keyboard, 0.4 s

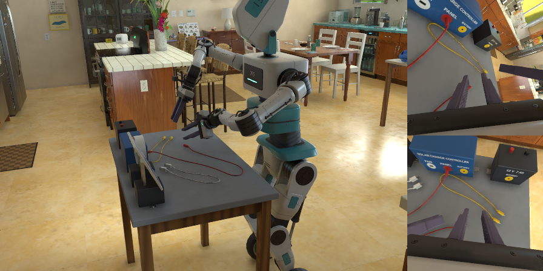R -169 587 1895, -42 89 -14, -32 0 95, 34. L -110 637 1801, -68 49 54, -16 -82 54, 33. Base. Camera 736, -1 34 94, 100 3 0

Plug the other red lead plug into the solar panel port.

L> d24 f19 w15 k24 e21 j20
